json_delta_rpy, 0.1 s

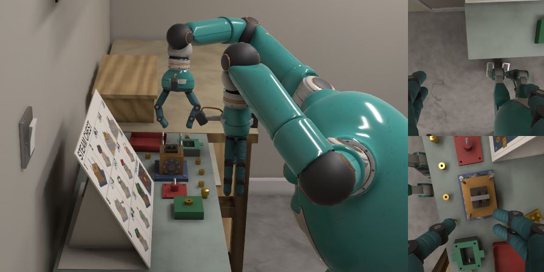R 469 -188 137, 0 19 -98, 100 -1 0, 49, tips 0 -36 146, 12 30 147, -12 30 147. L 316 310 220, 0 -1 -100, 0 -100 1, 126, tips 0 75 145, 12 -74 147, -12 -74 147. Camera 350 1574 792, 2 -93 -36, -100 -4 4

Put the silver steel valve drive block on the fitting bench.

{"right": {"position": {"x": 1.7, "y": 8.0, "z": -1.8}, "rotation": {"roll": 0.8, "pitch": -1.1, "yaw": 5.4}, "grip": 0.31, "thumb": {"thumb_x": 0.0, "thumb_y": 1.8, "thumb_z": -0.1}}}
